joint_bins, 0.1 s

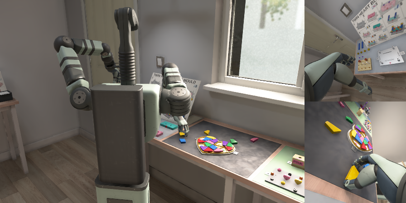R joints 111 -12 5 81 34 -60 128, 456 -221 12, 0 0 -100, -77 -64 0, 45, tips 13 9 105, 20 67 106, 5 66 105, -8 34 55. L joints 155 31 39 108 50 -13 -19, 524 204 307, 0 0 -100, -100 0 0, 81, tips 13 10 103, 18 -89 104, 3 -89 105, -11 -90 102. Torso joints 691. Base. Camera -914 -262 661, 94 16 -31, 16 -99 -2

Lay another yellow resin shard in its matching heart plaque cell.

128 128 128 128 128 128 128 85 128 125 128 128 132 128 128 130 128 128 128 128 128 128 128 128 128 128 128 255 128 128 128 128 128 128 128 128 128 128 128 128 128 128 128 128
